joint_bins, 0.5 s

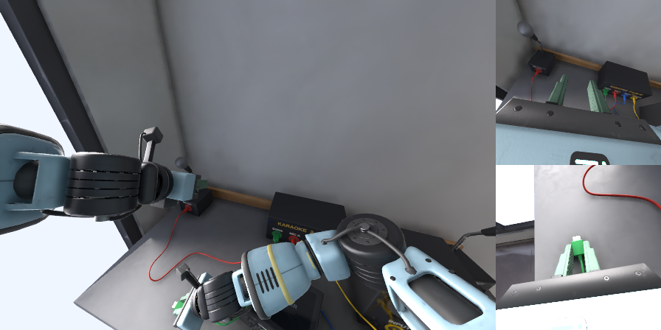R joints 104 0 -116 93 -135 31 48, 411 185 796, 19 63 -75, 96 -28 1, 20. L joints 149 45 -112 129 -127 60 85, 534 133 1130, 81 -22 -55, -26 -97 0, 38. Torso joints 427. Base. Camera 193 0 1364, 88 0 -48, 0 -100 0

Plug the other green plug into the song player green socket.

164 133 140 154 162 138 126 0 127 128 128 128 127 128 129 88 129 128 128 128
